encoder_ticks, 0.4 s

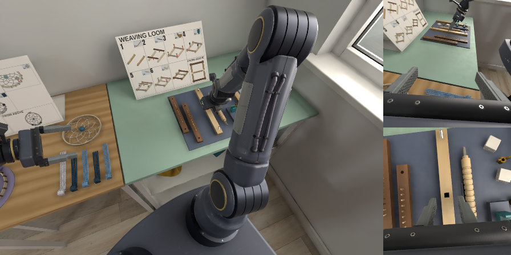R joints 19 25 -18 115 -7 7 -14, 436 -428 54, 39 -11 -91, -27 -96 1, 40. L joints 34 46 33 86 24 68 67, 504 122 185, -8 -91 -41, -100 9 0, 110. Torso joints 482. Base. Head -35 56. Camera 31 -41 703, 46 -32 -83, -57 -82 0
2259,2329,1847,3357,1963,2128,1888,40,2434,2566,2419,3024,2316,2819,2811,110,482,0,0,2048,1650,2684

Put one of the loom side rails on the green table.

2293,2396,1873,3330,1968,2081,1883,40,2434,2566,2419,3024,2317,2819,2810,110,482,0,0,2048,1651,2684
